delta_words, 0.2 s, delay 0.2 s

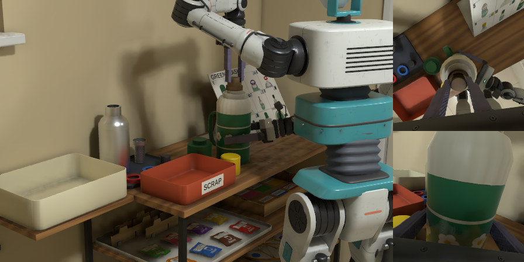R 114 631 2169, -98 18 6, 6 0 100, 123. L 134 422 2168, 0 100 0, 87 0 49, 41. Base. Camera 725, 0 27 96, 100 0 0

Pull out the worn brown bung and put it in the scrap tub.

R right 0 tipaway 0 close 10 L up 4 close 40 B500500500
